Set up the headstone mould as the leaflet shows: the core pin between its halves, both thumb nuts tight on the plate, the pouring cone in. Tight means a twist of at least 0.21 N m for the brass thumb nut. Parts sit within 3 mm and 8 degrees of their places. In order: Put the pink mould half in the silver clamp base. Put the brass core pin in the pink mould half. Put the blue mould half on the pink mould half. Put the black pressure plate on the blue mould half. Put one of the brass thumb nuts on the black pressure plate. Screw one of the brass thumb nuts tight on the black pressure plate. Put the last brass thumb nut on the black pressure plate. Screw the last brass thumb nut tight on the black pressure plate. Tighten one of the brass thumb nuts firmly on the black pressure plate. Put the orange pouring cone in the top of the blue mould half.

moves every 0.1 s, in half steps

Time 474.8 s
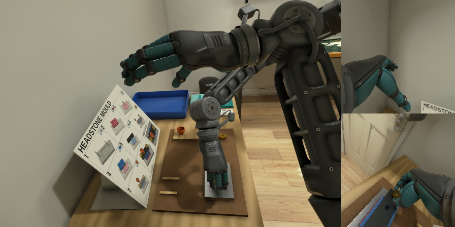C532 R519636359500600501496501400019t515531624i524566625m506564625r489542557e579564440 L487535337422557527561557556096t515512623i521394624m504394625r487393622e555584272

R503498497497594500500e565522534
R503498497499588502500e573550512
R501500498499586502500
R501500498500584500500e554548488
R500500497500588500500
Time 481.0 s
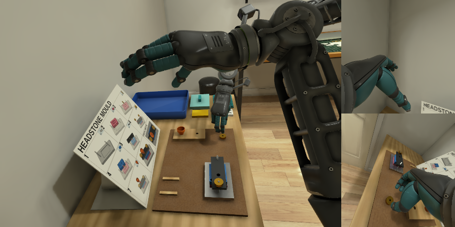C532 R537637427500600500452500412041t515519624i524575625m507575625r490540566e624547466 L487535337422557526560557556096t515512623i521394624m504394625r487393622e555584272

R502522501
R500542503
R500548500
R500542500
R499534502
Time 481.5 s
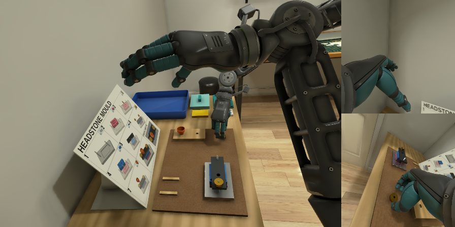C532 R537646427500600500453500412041t515519624i524575625m507575625r490540566e622553463 L487535337422557526560557556096t515512623i521394624m504394625r487393622e555584272

R500526500
hold
R500504500
hold
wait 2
Rt500504500i500496500m500496500
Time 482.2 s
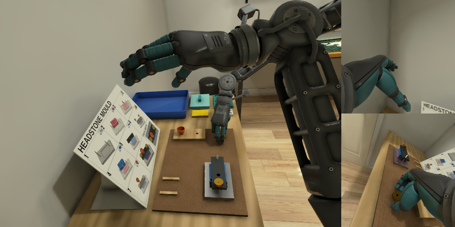C532 R537649427500600500453500412041t515519624i524575625m507575625r490540566e622555462 L487535337422557526560557556096t515512623i521394624m504394625r487393622e555584272

hold
Rt500504500i500496500m500495500
Rt500503500i500496500m500496500
Rt500503500i500496500m500496500
Rt500503500i500496500m500496500
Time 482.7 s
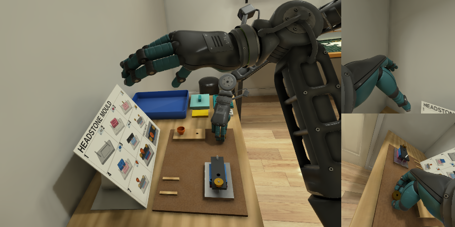C532 R537649427500600500453500412029t515524624i524568625m506568625r490540566e622555462 L487535337422557526560557556096t515512623i521394624m504394625r487393622e555584272

Rt500503500i500496500m500495500
Rt500503500i500496500m500496500
Rt500500501i500496500m500495500
Rt500498500i500498500m500501500
Rt500504499m500499499
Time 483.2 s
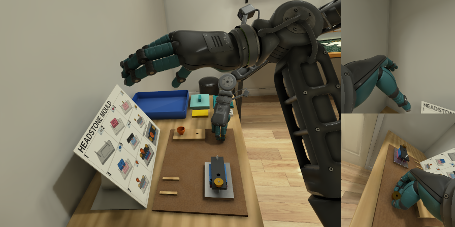C532 R537649427500600500453500412024t515525625i524563625m507564625r490540566e622555462 L487535337422557526560557556096t515512623i521394624m504394625r487393622e555584272

Rt501510497i500498499m500497498r500500498
Rt501510498i499497499m500495499r500500497
Rt500506499m500496499
Rt500506499i499496499r500500497
R500492500t500507499r500500497
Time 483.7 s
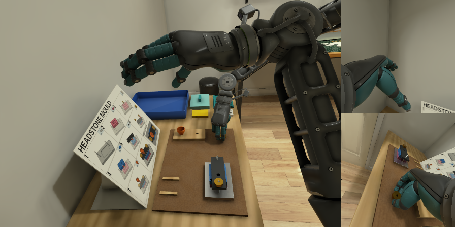C532 R537649427500600500453500412021t515527624i523563625m507563625r490541562e622555462 L487535337422557526560557556096t515512623i521394624m504394625r487393622e555584272

R500478500
R500464500500494500500r500501497
R500452500500486500500t501508498m499496498
R498442499500468500500r500501497
R498434496500444500500i500496499
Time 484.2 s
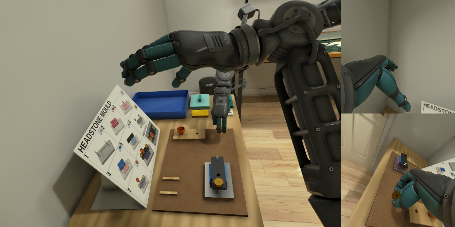C532 R537637427500600500468500405021t515527624i523563625m506563625r490542557e622551464 L487535337422557526560557556096t515512623i521394624m504394625r487393622e555584272

R496434486500426500500t500509498i499495499m500496499r500501498e458506494
R492444472501416498500t500510498m500495499e439520485
R487460460501412498500m500495498r500501499e425534474
R484478447500410497500t501511498i499494498m500493498e414542462
R482492443500410497500
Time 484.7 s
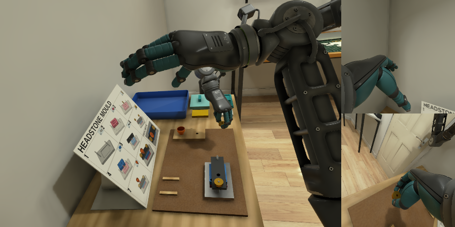C532 R534626418500600500544500410020t515527624i523563625m506562625r490543556e606556459 L487535337422557526560557556096t515512623i521394624m504394625r487393622e555583272

R481498445501410498500
R481500445501410498500
R481500442501410498500
R481500439500410500500e414490453
R480500436500412500500e409462460
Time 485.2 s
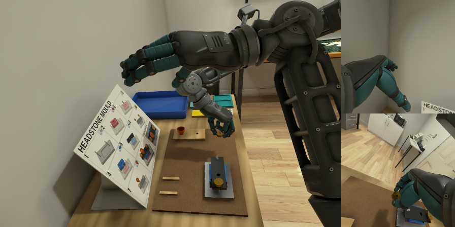C532 R530626404500600499594500465020t515527625i523562625m506562625r490543556e584561446 L487535337422557526560557556096t515512623i521394624m504394625r487393622e555584272

R479500438502416501500e411452456
R477502434500422500500e416452448
R480504436501438498500t500512497i500495499m500495498e429456448
R483504446500460500500e445468454
R488510461500478500500e467486464
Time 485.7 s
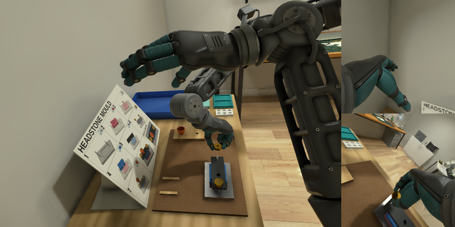C532 R524627387500600500596500528020t515527625i524562625m506562625r490543556e564550433 L487535337422557526560557556096t515512623i521394624m504394625r487393622e555584272

R492516478
R498516487
hold
R500502500
hold
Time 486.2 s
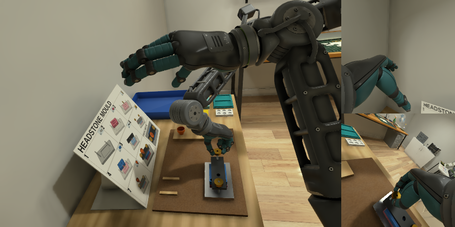C532 R524629385500600500596500530020t514527625i524562625m506562625r490543556e562550430 L487535337422557526560557556096t515512623i521394624m504394625r487393622e555584272

hold
hold
R500504503
R499508504
R499512504
R500510503
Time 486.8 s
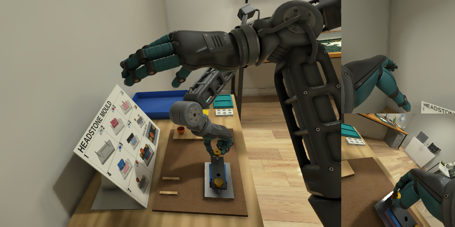C532 R524631386500600500596500530020t514527625i524562625m506562625r490543556e562551430 L487535337422557526560557556096t515512623i521394624m504394625r487393622e555584272

R502508501
R500504503
R499504502
R498502499
R500502497
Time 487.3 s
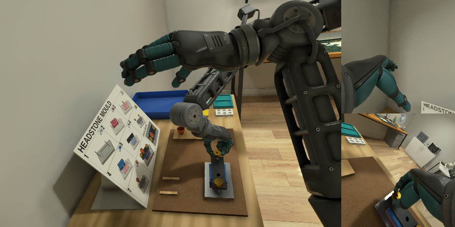C532 R524632386500600500596500530020t514528624i524562625m506562625r490543556e562552429 L487535337422557526560557556096t515512623i521394624m504394625r487393622e555584272

R500502497
R501502498
R503502500
R502502501
R499502502
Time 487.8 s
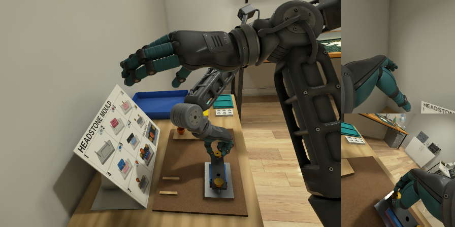C532 R524633386500600500596500530020t514527624i524562625m506562625r490543556e562552429 L487535337422557526560557556096t515512623i521394624m504394625r487393622e555584272

R499502502
hold
hold
R500504500
R500510500t502511497i498495498m500494497
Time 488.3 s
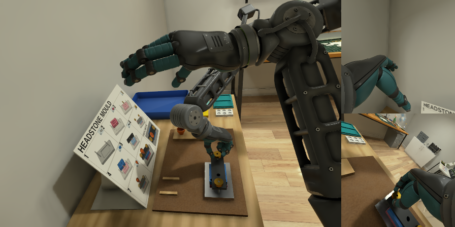C532 R524634386500600500596500530020t514527624i524562625m506562625r490543556e562552429 L487535337422557526560557556096t515512623i521394624m504394625r487393622e555584272

R500512500
R500510500
hold
hold
R500500500500516500500t501512497
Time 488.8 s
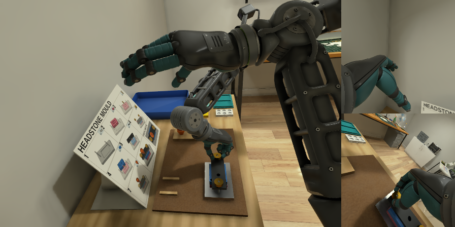C532 R524635386500600500596500529020t515527624i523562625m506562625r490543556e562553428 L487535337422557526560557556096t515512623i521394624m504394625r487393622e555584272

R499500502500536500500t501513497i499494499m500494498
R500500500500564500500t502513497
R498500499500588500500e528508532
R498500499500600500500
R497502500500602500500
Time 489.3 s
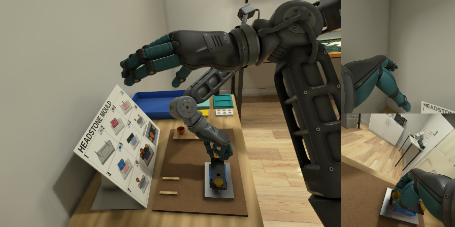C532 R524635385500600501591500459020t515528624i523563626m506563625r490543556e568555435 L487535337422557527560557556096t515512623i521394624m504394625r487393622e555583272

R497502500499602502500e556506558
R497500500499602502500
R499500502499602502500
R499502502499604502500
R497502503499604502500e571486555
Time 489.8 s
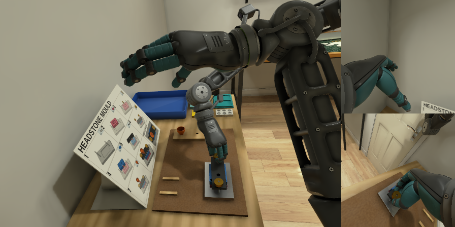C532 R523635385500600501520501402020t515528624i523563626m506563625r490543556e585556450 L487535337422557527561557556096t515512623i521394624m504394625r487393622e555584272

R497500503499600502500
R497500503499592502500
R499500502499582502500e552494525
R499500502500576503500e554514514
R499502502502574501500e557534504
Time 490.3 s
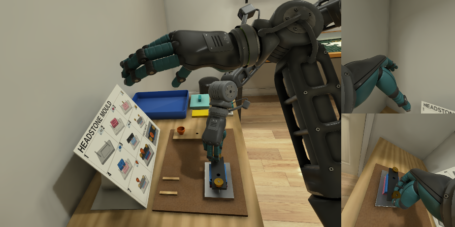C532 R523635385500600500444501417020t516528624i523563626m506562625r490543556e600555458 L487535337422557527561557556096t515512623i521394624m504394625r487393622e555584272

R500500500500572500500t500511497i499492497e558548494
R500500500500576500500e557560482
R502502501502580501500
R500502503502586501500
R500500503502594501500
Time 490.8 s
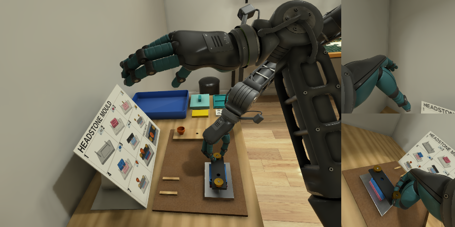C532 R523635385501600500405501468019t515528624i524563625m506562625r490543556e612569453 L487535337422557526560557556096t515512623i521394624m504394625r487393622e555584272

R500500503500600503500
R500500503500602503500
R500500503500600500500
R500500503501588498500
R502500501503568500500
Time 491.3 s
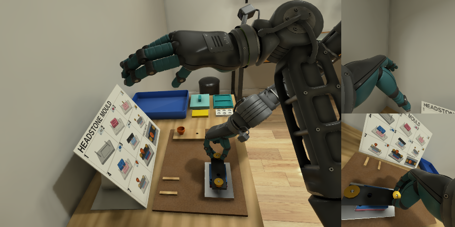C532 R523635386500600499416501554020t515527624i524563625m506562625r490543556e613588434 L487535337422557526560557556096t515512623i521394624m504394625r487393622e555584272

R502500501503536500500
hold
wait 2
R500500500500500500500
hold
hold
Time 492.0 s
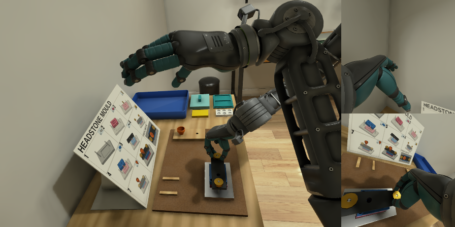C532 R523635386500600500425500567019t515527624i524562625m506562625r490543556e612591429 L487535337422557526560557556096t515512623i521394624m504394625r487393622e555584272

R502500501500496500500t501509498i499495499m500496499
R501498498500490500500t500503500i500499500m500499500
R501498498500474500500t500499500i500501500m500501500
R501498498500456500500t500496500i500503500m500503500
R501500498500432500500t500495500i500504500m500504500
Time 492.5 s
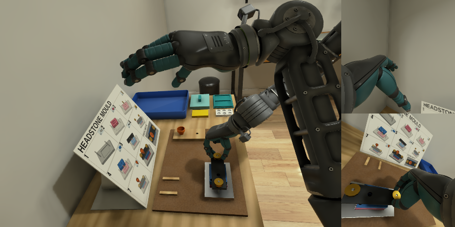C532 R524635385500600500411500546025t515525624i524565625m506565625r490543556e614588434 L487535337422557527560557556096t515512623i521394624m504394625r487393622e555584272

R500500500500410500500e513432584
R500498500500400500500t500499500
R499498502498398499500t500501500i500502500m500503500r500498504
R498500499498404499500r500499505
R499498502497410500500r500499505
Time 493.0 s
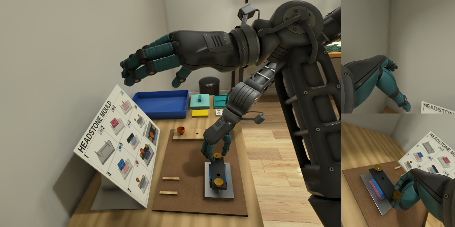C532 R524635385501600501408501460031t515523625i524569625m506569625r490542560e613570453 L487535337422557526560557556096t515512623i521394624m504394625r487393622e555584272

R499498502497416500500r500499505e462438533
R496498502497424500500r500499505
R496498502498428499500
R497500500498426499500r500500502
R498500499500422500500
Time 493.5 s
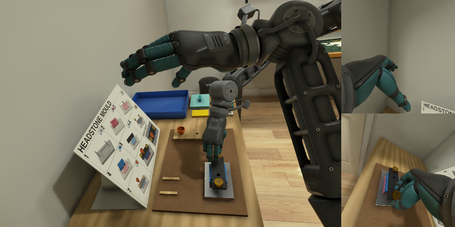C532 R523635386500600501450501414031t515523625i524569625m506569625r490541565e603560457 L487535337422557526560557556096t515512623i521394624m504394625r487393622e555584272

R498500499500418500500
R498498499500408500500
R498498499500400500500
R500500497500398500500
R501500498501398498500e420502446
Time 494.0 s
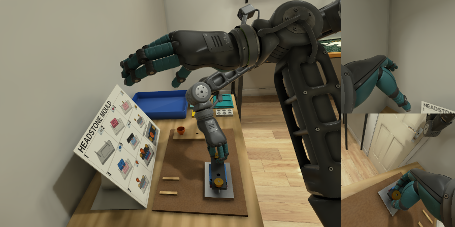C532 R523635385499600500541500409031t515523625i524569625m506569625r490541566e588563447 L487535337422557526560557556096t515512623i521394624m504394625r487393622e555584272

R501500498501396498500
R498500499503396500500e424486444
R500502500503398500500
R500500503503398500500e440482450
R502502501503396500500
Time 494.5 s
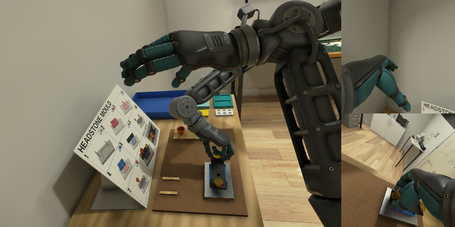C532 R524635385500600499598500479031t515523625i524569625m506569625r490541566e570560434 L487535337422557526560557556096t515512623i521394624m504394625r487393622e555583272

R500500500503404500500
R500500500503424500500
R500500503502448501500e481482489
R502500501502474501500
hold
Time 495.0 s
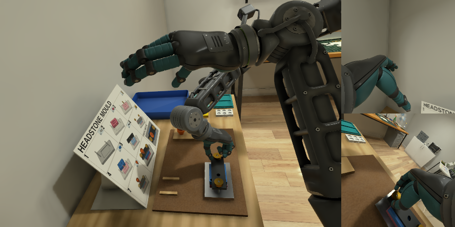C532 R524635385500600499595500530031t515523625i524569625m506569625r490541566e564556428 L487535337422557526560557556096t515512623i521394624m504394625r487393622e555584272

hold
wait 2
Rt500506500i499494500m500495500
hold
Rt500506500i500494500m500495500
Rt500500499i500494500m500494500
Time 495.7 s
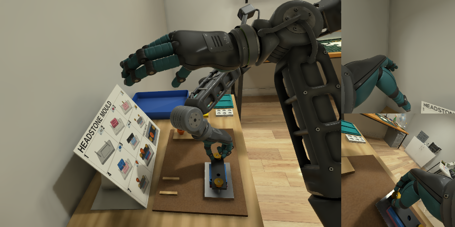C532 R524635385500600500596500530023t515527625i524564626m506565626r490541566e564556428 L487535337422557526560557556096t515512623i521394624m504394625r487393622e555584272

R500502500500508500500t500502499i500498499m500499499
R500502500500528500500t500508498i499497498m500498498
R497500500500552500500t501514497i499496498m500497498r500500497
R498500499500576500500t502516497i499494499m500494498e522508524
R498500499500592500500t503514497m500493498r500500497
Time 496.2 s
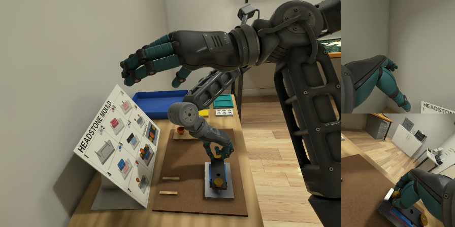C532 R524635385500600500600500503020t514528624i524563625m506564625r490541564e566558431 L487535337422557526560557556096t515512623i521394624m504394625r487393622e555584272

R500500500500600500500i499493498r500500497
R500502500497600500500t502510497
R500502500497600500500t502512496r500500497e560506556
R499500502500600500500t502513496i498493498r500501497
R499500502500600500500
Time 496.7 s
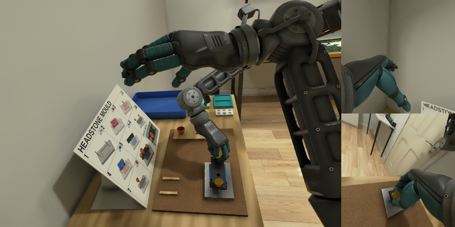C532 R523635385500600500563500422019t515529624i525563625m506564625r490541559e581560444 L487535337422557527561557556096t515512623i521394624m504394625r487393622e555584272

R499500502499600502500r500501498
R499500502499600502500e571484552
R499500502499598502500r500501498
R499500502499590502500
R499500502499584502500e552494523
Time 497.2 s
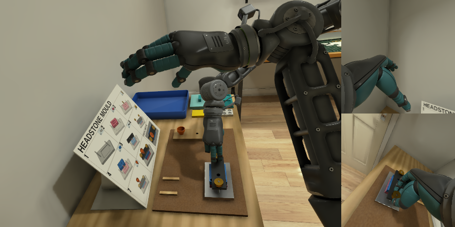C532 R523635385500600500469500405020t516529624i524563626m506564625r490543556e598557456 L487535337422557527561557556096t515512623i521394624m504394625r487393622e555584272

R500500500500580500500e555518510
R500500500500578500500e562544495
R500500500500578500500e564562480
R500500500502580501500
R500500500502584501500
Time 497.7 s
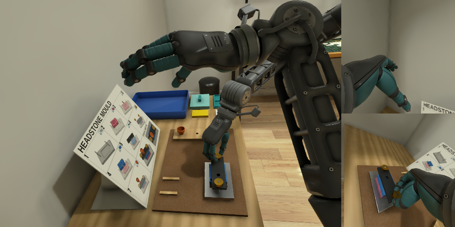C532 R524635385501600500414501449019t515529624i524563626m506564625r490543556e613568454 L487535337422557526561557556096t515512623i521394624m504394625r487393622e555584272

R500500500502590501500
R501500498500596500500
R500500500500600500500
R500502500502600501500
R500500500503592500500
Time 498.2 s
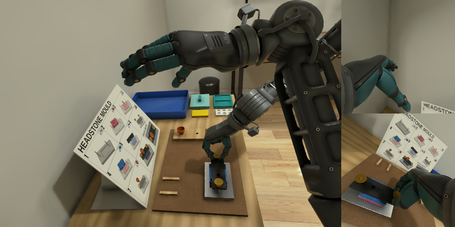C532 R524635385500600499403500525020t516529624i524563626m506564625r490543556e618587437 L487535337422557526560557556096t515512623i521394624m504394625r487393622e555584272

R501500498501578498500
R501500498501550498500
Rt501512497
Rt501509498i499495498m500495498r500501500
hold
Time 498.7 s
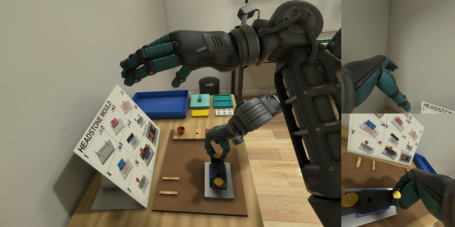C532 R524635385500600500425500567020t515528624i524563625m506564625r490543556e615594425 L487535337422557526560557556096t515512623i521394624m504394625r487393622e555584272

Rt501508498m500496498
R500500500500498500500t500504499i500498500m500498499
R500500500500494500500t500499500i500500501m500501500r500499500
R500500500500480500500t500498500i500503500m500502500
R500500500500464500500t500496500i500504500m500504500
R500500500500438500500t500496500i500504500m500504500
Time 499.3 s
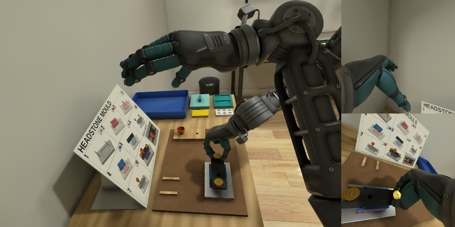C532 R524635385500600500416500555025t515526624i524566626m507566625r490543556e616592429 L487535337422557526560557556096t515512623i521394624m504394625r487393622e555584272

R500500500500414500500i500503500e512440588
R500500503500402500500t500499500i500502500m500502500r500499504
R499498502500398500500r500499505
R498498499498402499500t500501500r500500506
R499498502498410499500r500499505
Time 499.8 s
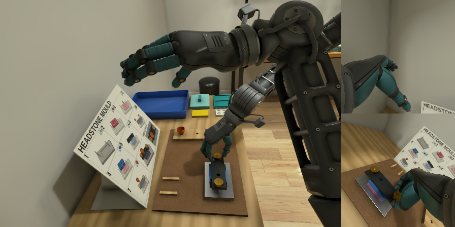C532 R524636385501600501404501473031t515523624i524569626m507570625r490542561e616574450 L487535337422557526560557556096t515512623i521394624m504394625r487393622e555584272

R497498503497414500500r500499505
R497498500497418500500e448432534
R497498500497420500500e434432525
R496498505498422499500e436448511
R497498503498422499500
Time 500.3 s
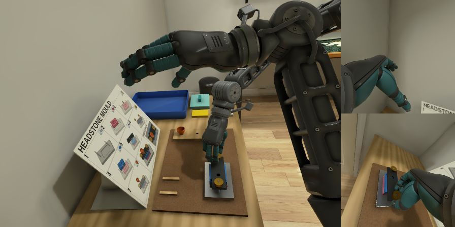C532 R523636386500600501449501414030t515524624i524569626m507570625r490541566e602558457 L487535337422557526560557556096t515512623i521394624m504394625r487393622e555584272

R498498499498418499500
R500500497500410500500
R498500496500402500500
R500500497500398500500e425510450
R500500497501396498500
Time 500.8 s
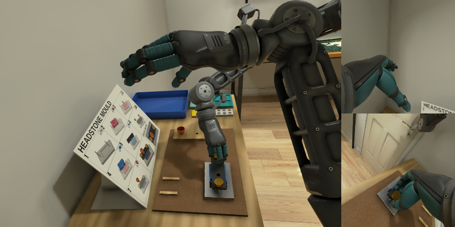C532 R523636385499600500530500405030t515524624i524569626m507570625r490541566e587561449 L487535337422557526560557556096t515512623i521394624m504394625r487393622e555584272

R500500500501396498500
R500500500501396498500
R500500500503398500500e434488445
R500500500504398501500
R499500502504396501500
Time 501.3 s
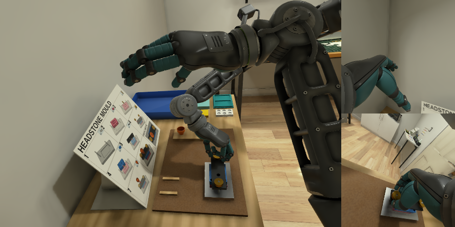C532 R524635385499600499595500468030t515524624i524569626m507570625r490541566e570559434 L487535337422557526560557556096t515512623i521394624m504394625r487393622e555584272

R500500500503402500500
R500500500503422500500
R500500503503446500500
R499498502502472501500
hold
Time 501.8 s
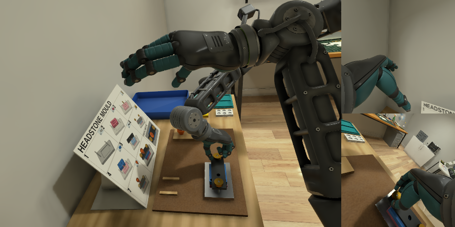C532 R524635385500600499596500529030t515524624i524569626m507570625r490541566e564557428 L487535337422557526560557556096t515512623i521394624m504394625r487393622e555584272

hold
Rt500501500i500498500m500499500
Rt500505500i500494500m500495500
Ri500494500
Rt499505500i499493500m500495500
